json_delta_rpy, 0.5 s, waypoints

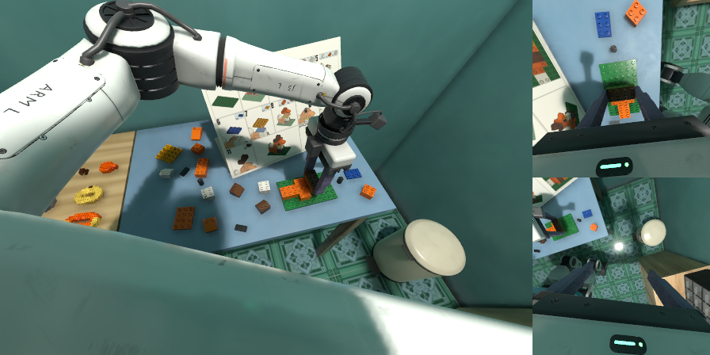R 373 -384 358, 0 0 -100, 0 -100 0, 128. L 447 -54 61, -1 1 -100, -89 -46 1, 62. Head 12 57. Camera 138 14 512, 53 11 -84, 21 -98 0

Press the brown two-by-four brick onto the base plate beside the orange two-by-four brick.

{"right": {"position": {"x": 0.0, "y": 0.3, "z": 0.0}, "rotation": {"roll": 0.1, "pitch": 0.0, "yaw": 0.0}}, "left": {"position": {"x": 3.6, "y": -6.4, "z": -19.6}, "rotation": {"roll": -0.4, "pitch": -0.6, "yaw": -0.5}, "grip": 0.41}}
